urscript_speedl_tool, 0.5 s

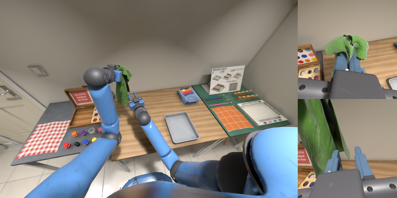R -121 501 501, -42 4 91, 91 0 42, 31. L -171 311 483, 5 48 88, 98 15 -14, 7. Base. Camera 845, 0 74 68, 100 0 0

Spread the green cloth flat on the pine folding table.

speedl(in_tool([-0.002, 0.000, 0.055, 0.00, 0.00, 0.00]), a=5) # right
rq_move(171) # right
speedl(in_tool([0.000, 0.000, 0.000, 0.00, 0.00, 0.00]), a=5) # left
rq_move(255) # left
set_base([0.000, 0.000, 0.000])
